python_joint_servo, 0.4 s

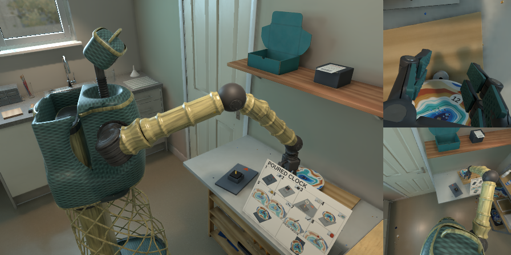R joints 115 8 9 72 -16 -44 10, 914 -244 85, 0 1 -100, 4 100 1, 58. Torso joints 762. Base. Camera 158 -1225 1060, 21 85 -49, 97 -25 -4
arm.servo_j([2.003, 0.145, 0.164, 1.252, -0.288, -0.774, 0.181])
arm.gripper.move(0.058)
torso.move(0.762)
base.move(0.000, 0.000, 0.000)

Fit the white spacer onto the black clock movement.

arm.servo_j([1.974, 0.144, 0.163, 1.237, -0.287, -0.758, 0.178])
arm.gripper.move(0.046)
